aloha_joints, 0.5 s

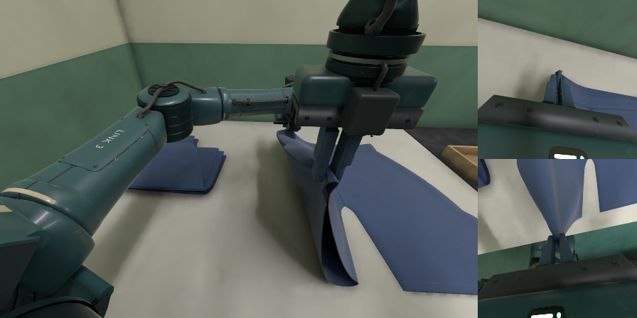R joints 129 12 -93 97 -51 91 -117, 334 21 1038, 0 -1 -100, 37 -93 1, 10. L joints 93 16 -97 62 49 -71 -103, 719 154 897, 68 28 -67, 38 -93 -1, 5. Torso joints 264. Base. Head 26 37. Camera 108 38 1206, 72 35 -60, 43 -90 0
[1.631, 0.282, -1.694, 1.088, 0.858, -1.246, -1.790, 0.05, 2.256, 0.210, -1.632, 1.700, -0.893, 1.582, -2.046, 0.09, 0.264, 0.000, 0.000, 0.000, 0.450, 0.648]

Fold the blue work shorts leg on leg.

[1.641, 0.256, -1.685, 1.055, 0.869, -1.253, -1.807, 0.03, 2.263, 0.286, -1.624, 1.691, -0.893, 1.645, -2.108, 0.05, 0.264, 0.000, 0.000, 0.000, 0.448, 0.650]
